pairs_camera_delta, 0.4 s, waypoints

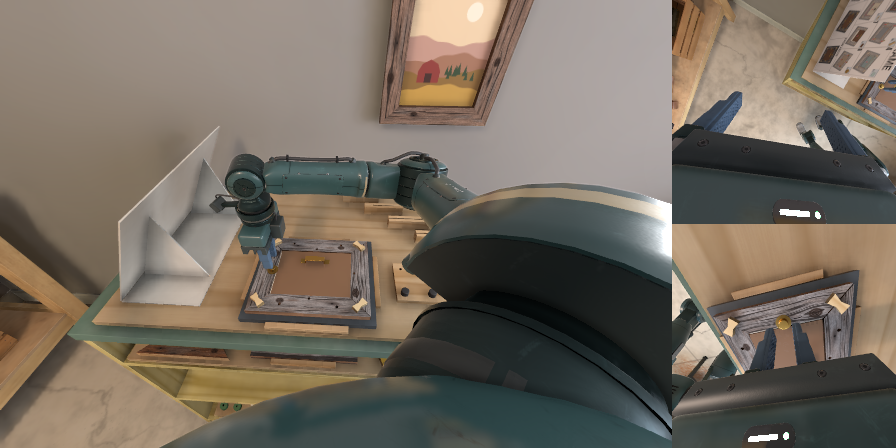R -149 75 568, 1 74 67, 6 -67 74, 24. L -580 -13 174, -7 47 88, 98 -13 15, 110. Base. Head -45 42. Camera 522, 0 -74 -67

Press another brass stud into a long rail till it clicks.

R: position x=+0 y=+0 z=+0 | L: position x=+0 y=+0 z=+0 | base forward=+0 left=+18 turn_left=-4.2 | head pan=+0.1 tilt=+0.0
